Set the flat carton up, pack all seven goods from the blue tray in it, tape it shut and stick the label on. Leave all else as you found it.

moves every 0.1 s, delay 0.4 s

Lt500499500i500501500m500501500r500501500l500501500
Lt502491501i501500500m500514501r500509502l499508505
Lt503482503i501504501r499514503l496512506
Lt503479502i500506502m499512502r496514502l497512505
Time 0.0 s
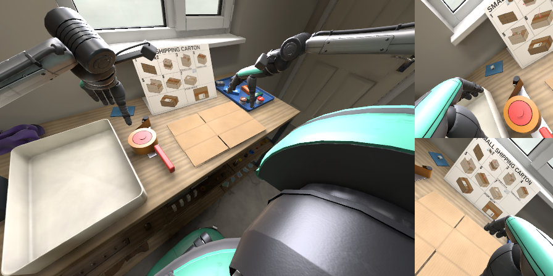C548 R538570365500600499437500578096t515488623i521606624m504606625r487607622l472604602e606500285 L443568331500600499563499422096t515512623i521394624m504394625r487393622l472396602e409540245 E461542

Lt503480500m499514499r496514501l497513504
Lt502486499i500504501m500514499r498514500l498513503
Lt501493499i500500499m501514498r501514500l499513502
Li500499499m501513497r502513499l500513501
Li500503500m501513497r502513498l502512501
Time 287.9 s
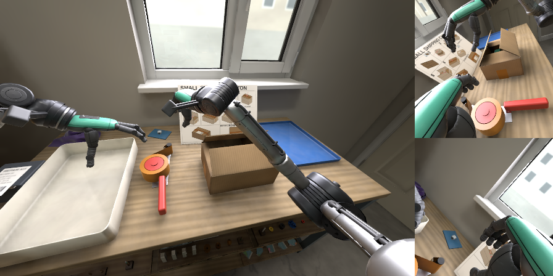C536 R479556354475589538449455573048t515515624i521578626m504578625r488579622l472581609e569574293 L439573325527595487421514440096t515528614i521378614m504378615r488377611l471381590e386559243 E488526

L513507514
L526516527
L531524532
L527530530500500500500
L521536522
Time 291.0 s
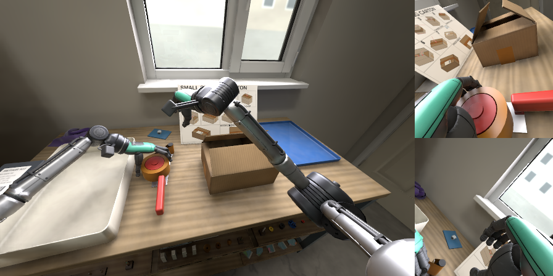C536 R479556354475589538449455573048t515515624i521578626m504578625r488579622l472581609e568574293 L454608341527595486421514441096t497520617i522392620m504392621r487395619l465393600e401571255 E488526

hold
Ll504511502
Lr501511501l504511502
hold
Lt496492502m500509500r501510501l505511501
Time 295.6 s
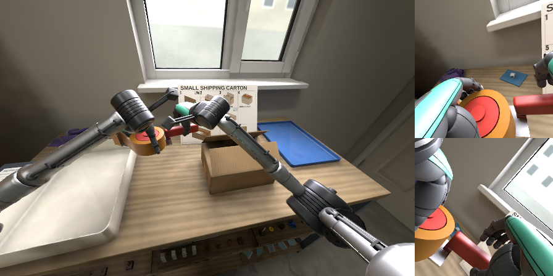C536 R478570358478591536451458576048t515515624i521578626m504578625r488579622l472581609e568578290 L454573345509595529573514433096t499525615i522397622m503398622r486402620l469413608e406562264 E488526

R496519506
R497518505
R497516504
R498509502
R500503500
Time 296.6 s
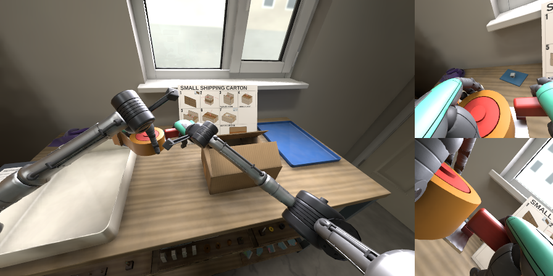C536 R474589365478591536451457576048t515515624i521578626m504578625r488579622l472581609e565584286 L454573345509595529573514433096t499525615i522398623m503398623r486402620l469413608e406562264 E488526

Ri500492500m501487496r500487497l500488499
Ri499492500m501487495r501487496l501489498
Ri499492500m501488494r501488495l502489498
Ri499492499m500489494r501488495l503490497
Rm500489493r501489494l504490496
Ri501499499m500490493r502489493l504491496
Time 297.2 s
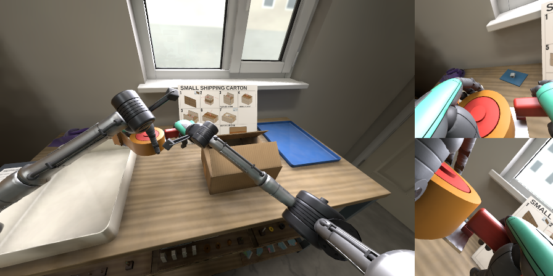C536 R474589365478591536451458576035t515515624i521567626m504563622r487563619l472565609e565584286 L454573345509595529572514432096t499525615i522398623m503398623r486402620l469413608e406562264 E488526

Ri502506500m500490492r502490493l504491495
Ri502506500m500491492r501491492l504491495
Ri501507500m500491491r501491492l503492494
Rt501512500i501506499m501495493r501494493l502496496
Rt501515501m501493491r501492491l503492493
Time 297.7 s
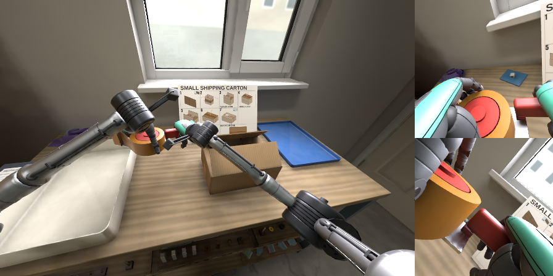C536 R474589365478591536451458576022t515515624i520559625m505547613r489547611l476550604e565584286 L454573345509595529572514432096t499525615i522398623m503398623r486402620l469413608e406562264 E488526

Rt503526494i499500500m500493490r501493491l503493493
Rt505531488i499497501m500494490r501493491l503493493
Rt505530486m500495490r501494490l504494492
Rt504526484m500496491r501495490l505495492
Rt503521486i500499500m500498493r500497492l505495492
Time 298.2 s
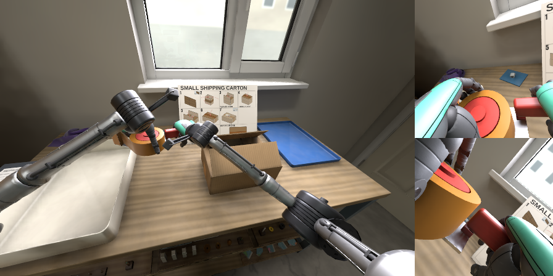C536 R474589365478591536451458576012t516524625i523569624m506534600r490534599l479538596e565584286 L454573345509595529572514432096t499525615i522398623m503398623r486402620l469413608e406562264 E488526

Rt503518486m500499494r500499494l506497491
Rt502515488m500500495r500500495l507497491
Rt501513490m500500495r500500495l506498492
Rm500501495r499501496l506498492
Ri499495499r499501496
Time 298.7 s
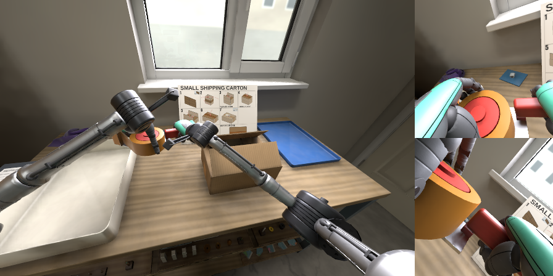C536 R474589365478591536451458576000t523563608i522567625m505528587r492524584l482527584e565584286 L454573345509595529572514432096t498524615i522398623m503398623r486402620l469413608e405562264 E488526

Ri499490499m501500495r499501496l505498494
Rm501500495r499501496 L500499499t497494502i499505501m500506500r501507501l503505501
Lt499498501i500502500m500502500r500502500l501502500
L500498499t500501500i500499500m500499500r500499500l500499500
Lt500501499m500499500r500499500
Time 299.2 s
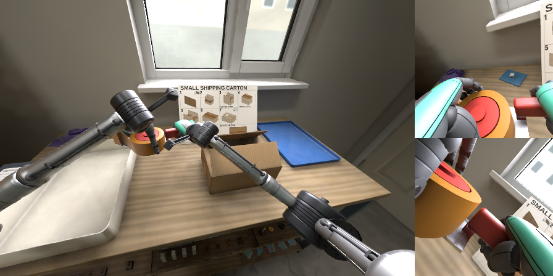C536 R474589365477590536450457576000t524566606i522570626m505529583r492525577l483527579e566584286 L454573345509595529572514432096t498524615i523398623m503398623r486402620l469413608e405562264 E488526

Lt499503498i499499500m500499500r500499500l501500500
Lt499506496i499499500m500499500r500499500
L501499499t502504497i499495500m500495500r500494500l499490498
Lt507505498i499488496m500488496r501487497l500487496
Lt511505498i499486493m501487495r502486495l503486493
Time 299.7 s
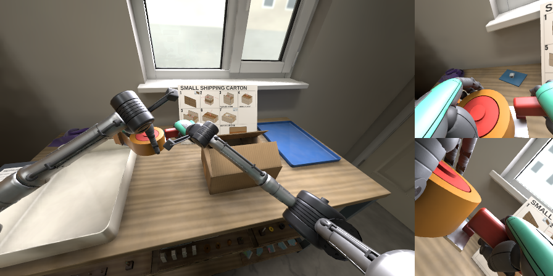C536 R474589365478590536450457576000t524565606i522569626m505529583r492526574l482527579e566584286 L454573345510595529572514432096t499524615i523395622m503395622r486399620l468410608e405562264 E488526

Rr500501496 Lt509502499i499491494m501489494r501489494l503486491
Lt510499500i499497497m500496497r501493496l503488491
Rr500502496 Lt506495503m500500499
Rr499501496 Lt504494504m500501501l501496496
hold
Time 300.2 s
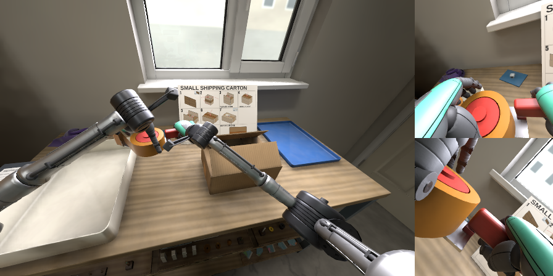C536 R474590365479590537451457576000t524565606i522569626m505529583r492526573l482526579e565584286 L454573345509595529572514432096t506533611i522382617m504382618r487385616l471398604e406562264 E488526

Lt501497501
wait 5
L500496499
L498480494
L497464488
L497456486
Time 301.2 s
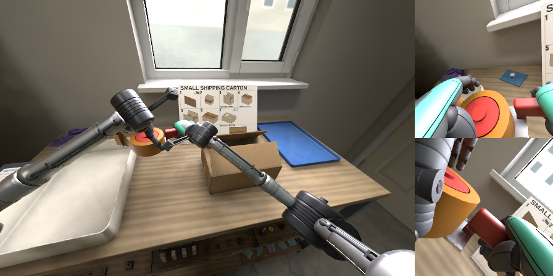C536 R474590365479590537451457576000t523566606i522569626m505529583r491527572l483526578e565584286 L454573345509595529572514432096t515525615i521381616m504380617r488380613l473389598e406562264 E488526

L497455488i500501501e500479508
L498455490e498470508
L498458493e495463505
L499473496l499497497e496474502
L500490498e499490501
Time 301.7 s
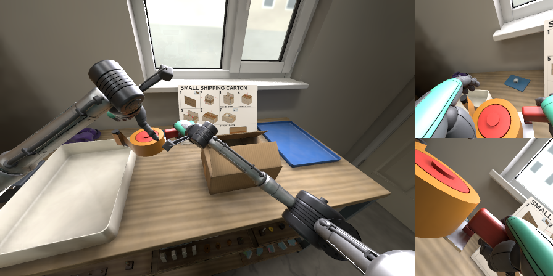C536 R474590365479590537451457576000t523566606i522569626m505529583r491527572l483526578e565584286 L453558341509595530572514433096t515525615i521381616m504380617r488380613l473389597e405558265 E488526

hold
hold
R512484509504501502500 L502499499t500499501i500503502m500503502r500503502l499506504
R524471518509501502500 L505499499500501500500t500492505i500509505m500509505r500508506l499512508e499494500
R530466523511501503500 L507498499t500489507i500512507m500512507r500512507l499508505e499491500
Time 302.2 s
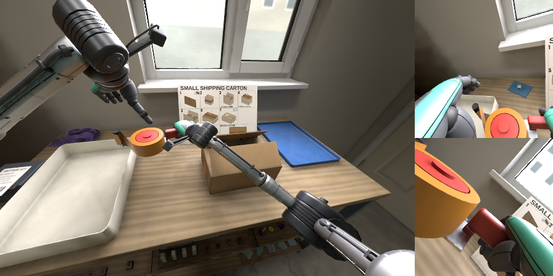C536 R474590365479590537451457576000t523566606i522569626m505529583r491527572l483526578e565584286 L452544338509595529573514433096t515525615i521382616m504380617r488380613l473389597e404545268 E488526

R531466523511501503500 L507498500t500490506i500511506m500512505r500513506l500504502e500491501
R533463522512501502500 L507499500500501500500t500493504i500511504m500511503r500513503l500503501e500493501
R535460522513501502500 L506500499500502500500t500493503i500511502m500511501r500511501e500493501
R538458522514501501500e525485501 L507499499500502500500t500489502m500507501r500505500e500493501
R540457522515501501500e525483500 L508499499500502500500t500496501i500501500m500501500r500503500e501493501
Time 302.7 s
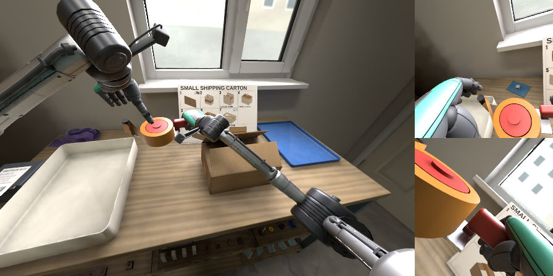C536 R484579373478584550453446570000t523566606i522569626m505529583r491527572l483526578e571582287 L454544338509595529572514432096t515517621i521391622m504390623r488390620l472401605e403543268 E488526

R542455520515500500500 L509498499500503500500t500491502i500506501m500504500e501492501
R542456518515500499500 L509499499500503500500t500501500i500501500m500502500e501493501
R542456516515500499500 L508500500500503500500t500499500e501493501
R543455515515499499500 L509500500499503500500e502493501
R544456513515498498500 L510500500499504500500e503496502
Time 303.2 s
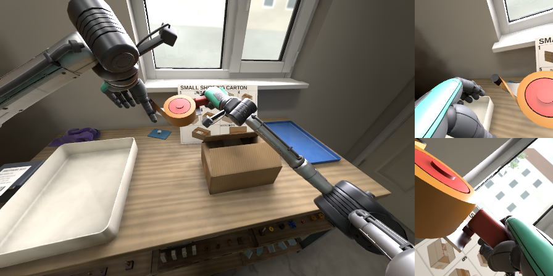C536 R504557386478567571454429553000t523566606i522569626m505529583r491527572l483526578e583575287 L458544338510595529570514430089t515506624i521403625m504402625r488402622l473406607e404539268 E488526

R545455511516498497500 L511500500500505500500t500498500i500502500m500501500
R545457509516498495500 L512502500500505500500t501486502i500508501m500504500
R544457508516498495500 L513502500499506500500t501500500i501500500m499500500
R544458506515497494500 L513502501499506501500t500503499i500497500m500498500
R545460505515497494500e520450488 L514502501500506501500
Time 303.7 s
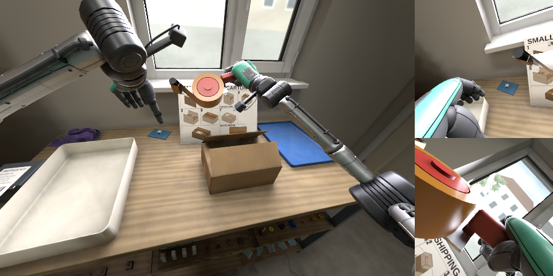C536 R527532396480544588449419529000t523566606i522569626m505529583r491527572l483526579e597563286 L463544339512596527565513425085t515504625i521404625m504404625r488403622l473406607e405536269 E488526

R551461502517497493500 L517503501500508500500i500498500
R550466500517495489500 L521505502499510500500
R553470497518494486500 L526508503498512500500
R554477494518492484500 L530510504498514500500
R552491490517491482500 L535513504498517501500
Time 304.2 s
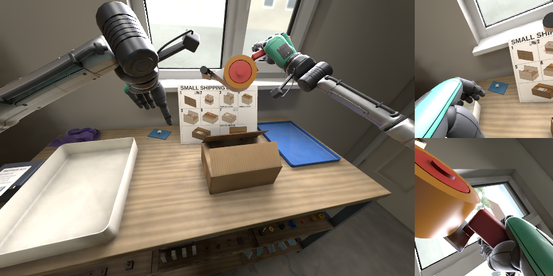C536 R552510400480516597438422500000t523566606i522569626m505529583r491527572l483526579e610541280 L470546339514596524556513418083t515502625i521404626m504404625r488403622l473406607e407536271 E488526

R549503486516490481500 L540515505498519501500e515504508
R543519481513489481500 L543517506498521501500e517504508
R538532478510488481500 L545518507498522500500
R531540474507488483500 L544519507498522500500
R523545472503488486500 L541519507498522500500
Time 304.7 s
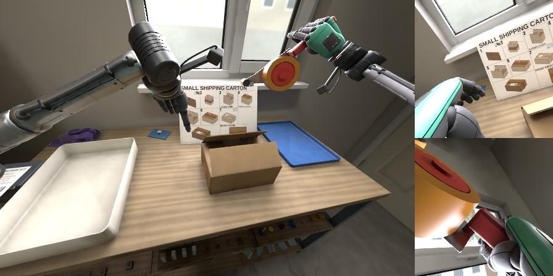C536 R583499396466488593419453464000t524566606i522569626m505529583r491527572l483526579e610531280 L489552342518597515528509405084t515503625i521404626m504404625r488403622l473406607e415539275 E488526

R517544471501488489500 L537516505498520500500
R511541472500489491500 L532514504498517500500
R505528481500493494500 L521509503499511500500
R501511491
Re496500503
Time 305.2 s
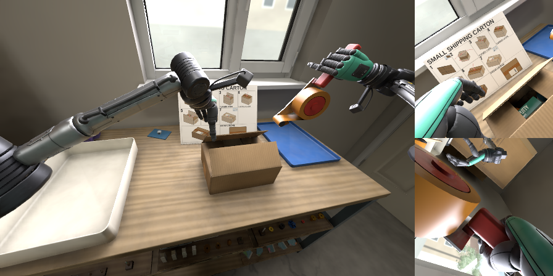C536 R598517383446489583419482445000t524566606i522569626m505529583r491527572l483526579e604531286 L510562345521598503492505400084t515503625i521404626m504404625r488403622l473406607e425542279 E488526

R496498499499499500500e494499505 L499499499
hold
R498499500498500499500
hold
hold
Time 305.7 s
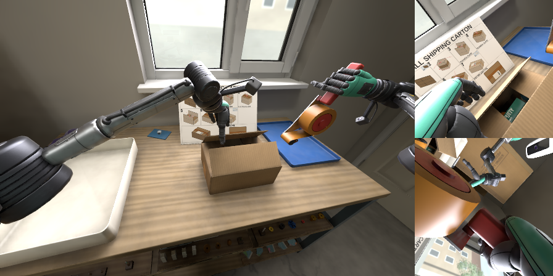C536 R600527376439492578422488438000t524566606i522569626m505529583r491527572l483526579e603534287 L517565346521598499479503402084t515503625i521404626m504404625r488403622l473406607e431544280 E488526

L499499499
Re497500502
Re494499505
Re493499506 L499500499
Re493499506
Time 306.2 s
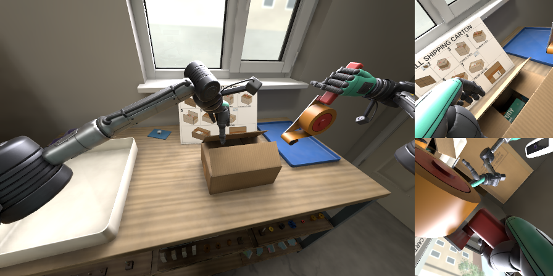C536 R600527376438493578423488438000t524566606i522569626m505529583r491527572l483526579e602534288 L518565346521598499479503402084t515503625i521404626m504404625r488403622l473406607e431544280 E488526

Re493499506 L499499499
Re493499506
Re493499506
Re493499506
Re493499506
R499501500500500500500 L499502499
R496508500501500501500 L499511499
R493514499501499501500 L500520500e496507498
R494516498 L500524500
R495516498500500500500 L499523500
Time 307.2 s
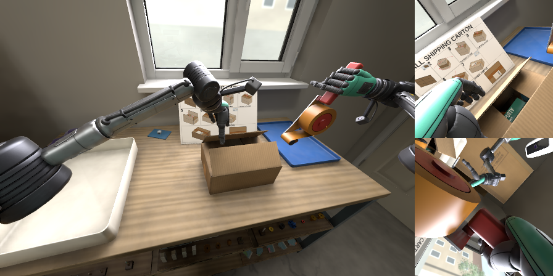C536 R600527376438493578423488438000t524566606i522569626m505529583r491527572l483526579e603534287 L517565345521598499479503402084t515503625i521404626m504404625r488403622l473406607e431544280 E488526

R495517498500500500500 L499523499
R495517497 L500523499
R495517498 L500524499
R496518498 L499526500t500499500
R495518499 L499527499
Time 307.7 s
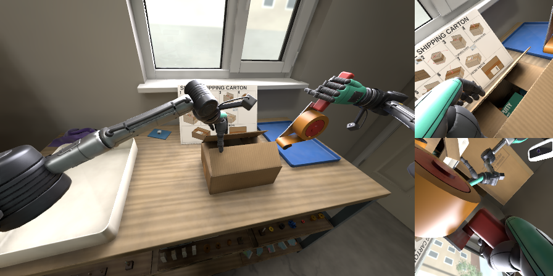C536 R597536376438490578423488437000t524566606i522569626m505529583r491527572l483526579e608539282 L517576346521598499479503402085t515503624i521403626m504404625r488403622l473406607e429549279 E488526

R496515499 L499526499
R498508499 L500520499m499502501
R500502500e501497499 Lt500501500
Re500496500
hold
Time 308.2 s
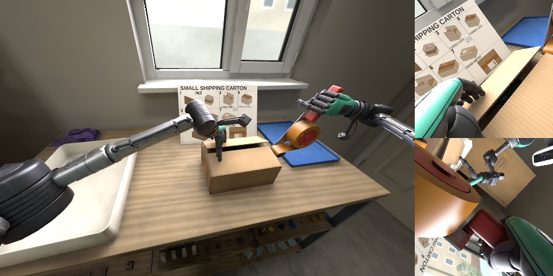C536 R595545376438490578423488437000t524566606i522569626m505529583r491527572l483526579e610543281 L517585346521598500479505402084t515502624i521404626m505402625r488403622l473406607e429554278 E488526

Lm498501502
hold
Lt501501500
R500499503
hold
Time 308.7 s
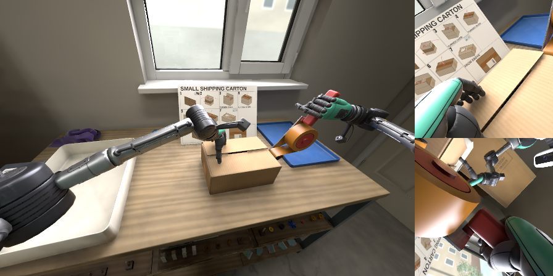C536 R594547376438490578423488437000t524566606i522569626m505529583r491527572l483526579e610543281 L517587346521598500479504402083t514502624i521404626m505404624r488403622l473406607e429555278 E488526

Lt501502500
Lt502502500
hold
hold
R496500501
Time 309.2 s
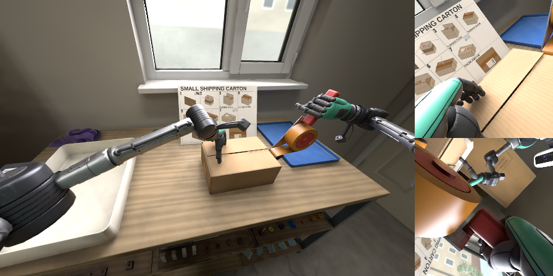C536 R595547376438490578423488437000t524566606i522569626m505529583r491527572l483526579e609543281 L517587346521598500479504402083t514502624i521404626m504404625r488403622l473406607e429555278 E488526

R490499500
R487499498
R487499498 Lm498500501
R487499498
R486499498 Lt502503499
R486499498
R485499498m501500494 Lt503503499
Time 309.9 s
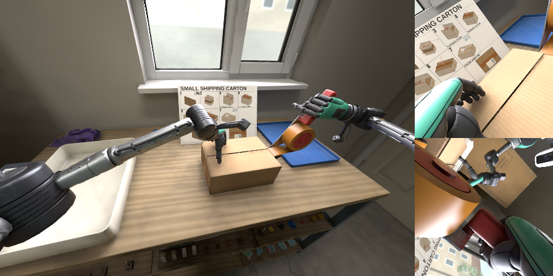C536 R591547376438490578423488437000t524566606i522569626m505529583r491527572l483526579e612543278 L517587346521598500479504402083t514502625i521404626m504404625r488403622l473406607e429555278 E488526

R488499499499500501500 Lm499499500
R493499500
hold
R496499501i499490498 Lt504502501
hold
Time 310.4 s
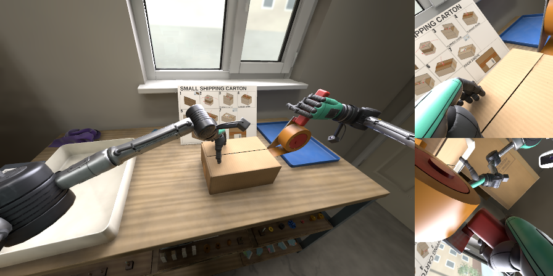C536 R584547374438491578423489437000t523565606i522569626m505529582r491527573l483527579e615542273 L517588346521598500479504402084t514503624i521404626m504404626r488403622l473406607e429555278 E488526

hold
hold
R497488501
R497477502
R495472501499501503500 Lm499498501
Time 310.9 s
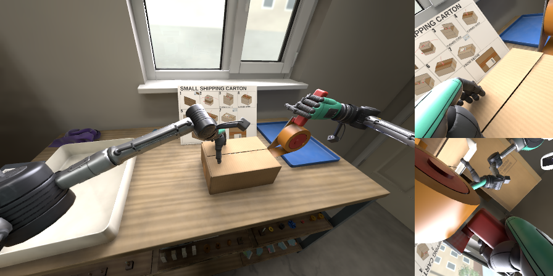C536 R583547374438492578423491437000t523565606i522569626m505530582r491527573l483527580e616541272 L517587346521598499478504402084t514502624i521404626m504404625r488403622l473405607e429555278 E488526

R491474500499501501500
R484479498500500497500 Lt504503499
R478486497501500494500
R475498497501500493500
R477503497501500494500 Lm498498501
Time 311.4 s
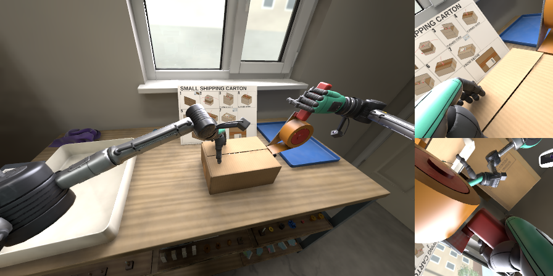C536 R583540373438492578423492437000t523565606i522569626m505530582r491528573l483527580e617539272 L517587346521598499478504402083t515502625i521404626m504404625r488403622l473405607e429555278 E488526

R484506498500500497500
Lt504504500
L499513500
hold
R494501502499501504500
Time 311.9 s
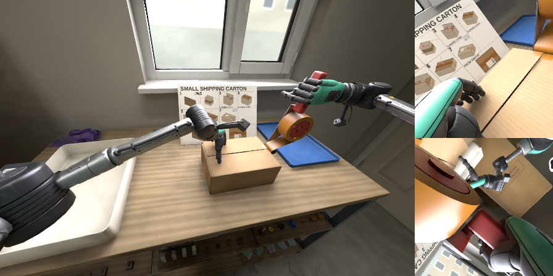C536 R573534372437498577423506437000t523565606i522569626m505530582r491527573l483527579e619537269 L517588347521598499478504402083t515502624i521404626m504403625r488403622l473405607e429555279 E488526

R485497499499501502500 Lt503503500
R476495497500501499500
R471495496500501498500
R469496495500500498500 Lt503502500
R469496495500500499500
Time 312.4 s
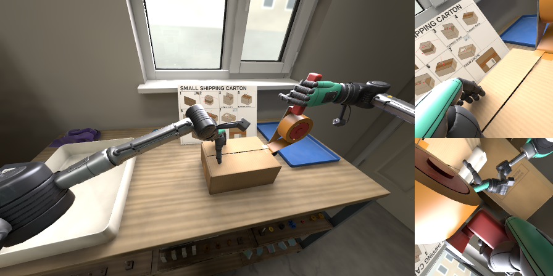C536 R572536371437501577423509437000t523565606i522569626m505530582r491528573l483527580e619537268 L517587346521598500478504402085t516504624i521404626m504404625r488403622l473405607e429555278 E488526

R468496495499500500500
R467496494499501501500 Lt501498500i500501500m500500501
R467497494498501502500 Lt500493501i500503500m500502500
R467501495498500503500 Lt500489501i500505501m500503500
R466500495498500504500e500498501
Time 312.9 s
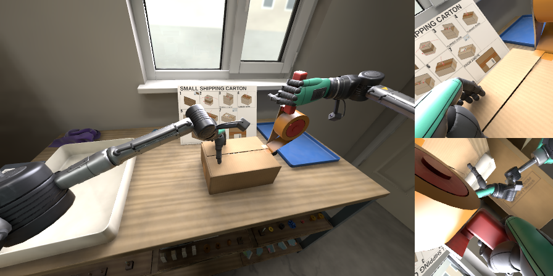C536 R560536368437507577425523437000t523564606i522568626m505529582r491528573l483528581e620535267 L517587346521598500479504402085t515503625i521404626m504404625r488403622l473405607e429555278 E488526

R466499495498501504500e499497502 L500513500500500500500t501491501i500502500m501502501
R465498494497501504500e499500501 Lt501493501i500499500
R469506496498501503500e498501504 Lt501500500i500495499m500498500
R476506497499500501500e499499502
R486506499 L500512501
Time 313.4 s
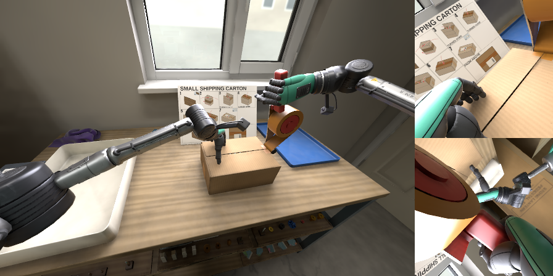C536 R547535366438512578429534438000t523563607i521567626m505529581r491528574l483530582e619534268 L517587346521598499479503402082t514503624i521408626m503404625r488403622l473405607e429555278 E488526

hold
Lm499497501
L500512500
L500510499t500497500i500502500m499503501r500503500l500503501e496501498
L502497494t500492500i500508500m500509500r500508500l500508502
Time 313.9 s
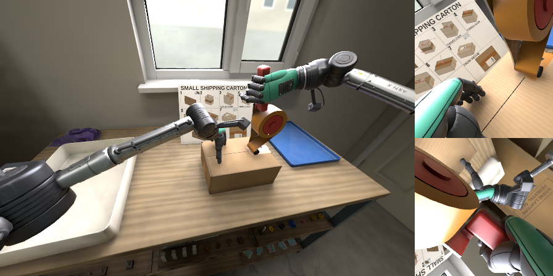C536 R533533362439515578430535438000t523564606i522568626m505529581r491528573l483527580e618532270 L517587346521598498478503402083t515503624i521404626m504405625r488403622l473404607e430555279 E488526

L504485486t500488500i500512500m500512500r500512500l500512502
L507482474t500488500i500511500m500511500r500512500l499511500
L508489464502499500500t500489500i500511500m500511500r500512500
L508497463507497501500t500490500i500512500m500512500r500512500l499508499
L507500468512494503500t500490500i500512500m500512500r500512500l500505500e496501499
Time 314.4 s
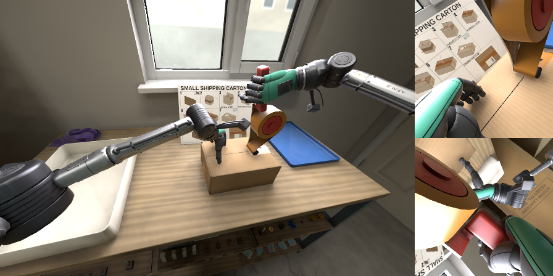C536 R533533362439514578430534438000t523564606i522568626m505529581r491528573l483527580e618532270 L517587345520598498479502402078t515500624i521407626m504407626r488406622l473410609e429554279 E488526

L506502476516492504500t500490500i500507500m500505500r500507500l500506500e502499501
L505503484518492504500t500492500i500506500m500505500r500505500l500505500e507500502
L505503487519491504500t500495499i500505499m500503499r500503500
L504504488519491504500t501484495i499512497m500508498
L504504487519491504500t500499500i500501500m500501500
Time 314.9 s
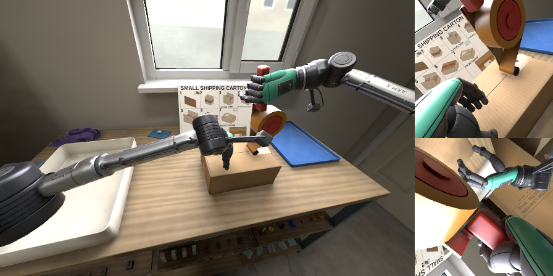C536 R533533362439515578430534438000t523564606i522568626m505529581r491528573l483527580e618532270 L521582327518598513485516402037t515481624i521428626m504428625r488428622l472426609e426554278 E488526

L503505488519491504500t501492498i500504499m500502499
L503509490519491504500t500507502i500495501m500498501e523502503
L503513494518492504500
L501516500512495503500i500496501
L499519504
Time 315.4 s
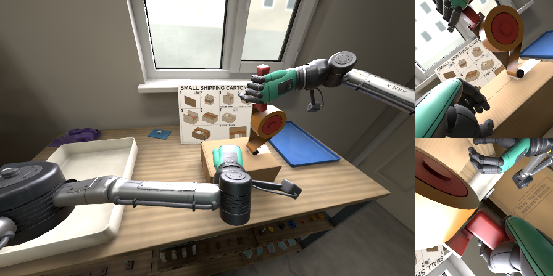C536 R533533362439515578430534438000t523564606i522568626m505529581r491528573l483527580e618532270 L522583322507589546497546411016t515467622i521438624m504435624r488432622l472430609e432555279 E488526

L498517506
L498513506
L499507504500500500500
hold
L500504502
